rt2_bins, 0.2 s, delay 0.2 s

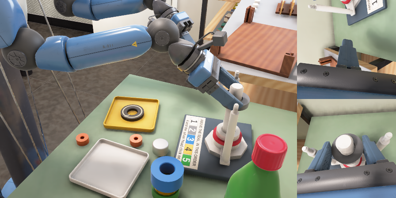R 681 -96 1024, 80 2 -60, 3 -100 0, 66. L 555 108 1020, 70 -45 -56, -47 30 -83, 0. Base. Camera 644 -693 1418, -23 78 -58, 96 28 -1

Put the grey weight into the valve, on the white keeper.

0 128 127 105 128 128 128 91 128 128 128 128 128 128 255 128 128 128
